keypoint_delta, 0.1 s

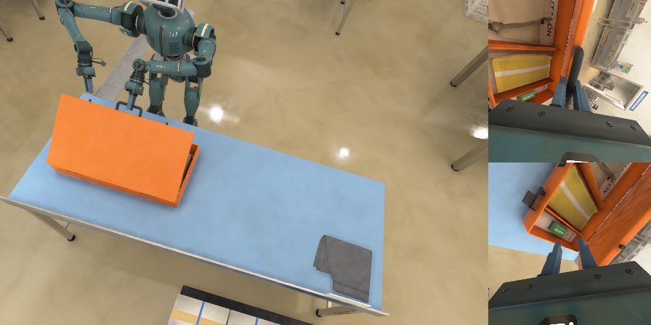R -636 1306 1097, 6 80 -60, 63 -50 -60, 32. L -397 1249 962, -21 58 -79, -15 -82 -56, 14. Base. Camera 1599, 12 87 48, 99 -14 0

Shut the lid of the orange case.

R500501502504496492498490490 L503519512500504502499497497 B500500500
